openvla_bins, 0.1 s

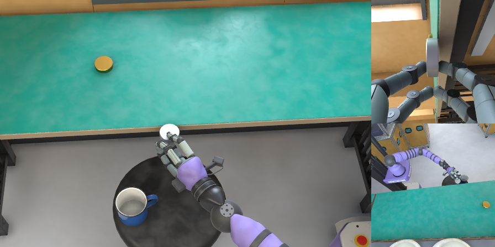R -53 50 1355, -59 -67 45, -2 57 82, 10, tips 18 -13 146, 18 13 146, -18 7 144, -18 -7 144. Camera 1966, 2 -53 -85

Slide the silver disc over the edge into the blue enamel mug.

129 136 123 112 130 128 0 128 129 127 128 127 128 128 127 128 128 129 128
